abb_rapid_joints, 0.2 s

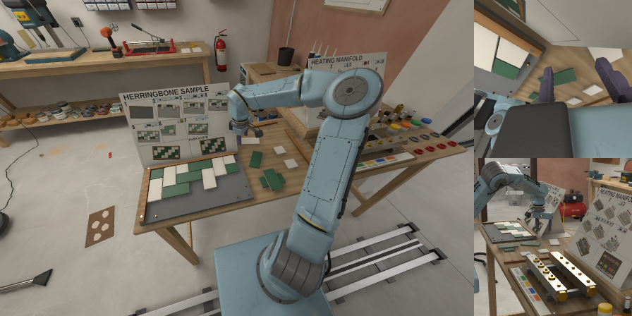R joints 45 39 72 105 -63 80 -32, 522 20 74, -1 0 -100, 76 -65 -1, 59. Torso joints 406. Base. Head -15 47. Camera 17 165 533, 66 -17 -73, -25 -97 0
MoveAbsJ [45.1,38.8,71.7,105.1,-62.6,79.6,-31.6], vmax, fine, tool0;
g_MoveTo 58.9;
Set_torso [405.9];
Set_base [0.0,0.0,0.0];
Set_head [-14.6,47.2];

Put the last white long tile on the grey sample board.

MoveAbsJ [48.2,42.0,72.1,102.7,-66.7,81.4,-51.7], vmax, fine, tool0;
Set_base [0.0,-0.2,0.0];
